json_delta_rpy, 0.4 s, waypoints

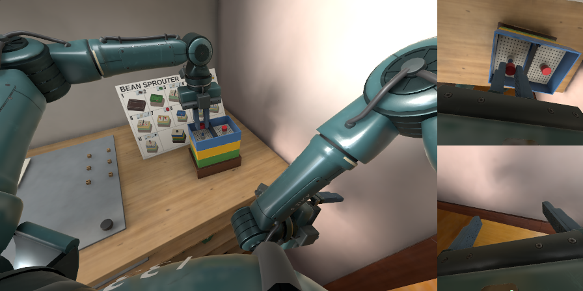R 352 -170 93, 48 -82 -33, 38 -15 91, 110. L 519 187 184, 0 0 -100, 60 -80 -1, 17. Base. Camera 110 22 488, 72 19 -67, 26 -97 0

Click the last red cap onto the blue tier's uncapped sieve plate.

{"left": {"position": {"x": -0.2, "y": 0.1, "z": -10.2}, "rotation": {"roll": 0.0, "pitch": 0.0, "yaw": -0.1}, "grip": 0.00}, "base": {"forward": 0.1, "left": 0.2, "turn_left": 0.0}}
